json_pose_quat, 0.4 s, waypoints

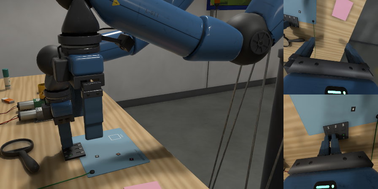R 634 -121 26, -6 0 -100, 3 100 0, 9. L 627 115 182, 0 0 -100, 0 100 0, 94. Camera 725 573 380, -39 -86 -31, -91 41 -1
{"right": {"position": [0.634, -0.121, 0.026], "rotation": [0.028, -0.015, -0.999, -0.001], "gripper": 0.009}, "left": {"position": [0.627, 0.115, 0.182], "rotation": [0.000, 0.000, -1.000, 0.000], "gripper": 0.094}}

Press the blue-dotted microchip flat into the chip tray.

{"right": {"position": [0.637, -0.121, 0.017], "rotation": [0.027, -0.015, -1.000, -0.001], "gripper": 0.007}, "left": {"position": [0.628, 0.115, 0.182]}}
